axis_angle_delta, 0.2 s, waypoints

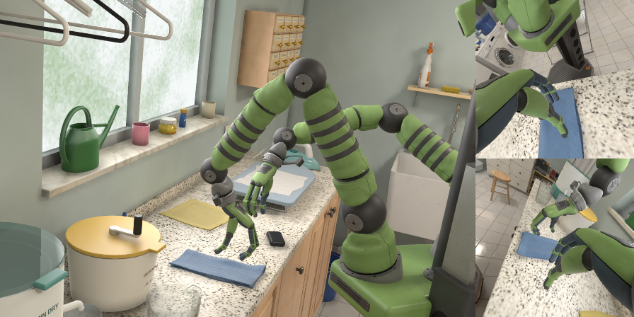R 400 373 153, -2 4 -100, -44 90 4, 36, tips 15 15 147, 23 67 143, 6 67 144. L 273 518 85, 6 14 -99, 37 92 15, 58, tips 15 -4 146, 23 -77 144, 6 -78 144. Camera -1034 1167 792, 86 -42 -28, -41 -91 11

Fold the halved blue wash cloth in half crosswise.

right position: 3.6 -1.0 0.8; rotation: -0.02 0.02 -1.00 3.0; thumb: 0.0 0.0 0.0; index: 0.0 0.0 0.0; middle: 0.0 0.0 0.0
left position: -1.5 -2.2 -0.1; rotation: 0.01 0.05 -1.00 10.5; gripper: 5.8; thumb: 0.0 0.0 0.0; index: 0.0 0.0 0.0; middle: 0.0 0.0 0.0
